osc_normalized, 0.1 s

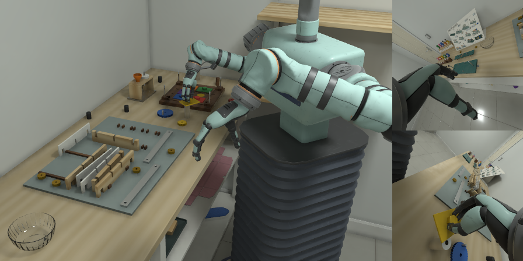R 197 -465 108, 0 1 -100, 79 61 1, 17, tips 13 23 104, 18 53 105, 4 52 105. L 484 315 361, 0 0 -100, -100 0 0, 81, tips 13 10 103, 18 -89 104, 3 -90 105. Base. Camera 860 995 828, -38 -79 -48, -91 42 2

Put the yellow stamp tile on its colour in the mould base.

[-0.076, -0.102, -0.004, 0.005, -0.001, -0.115, 0.95, 0.000, 0.000, 0.000, 0.000, 0.000, 0.000, 0.000, 0.000, 0.000, 0.000, 0.000, 0.000, 0.000, 0.000, 0.000, -1.00, 0.000, 0.000, 0.000, 0.000, 0.000, 0.000, 0.000, 0.000, 0.000, 0.000, 0.000, 0.000]
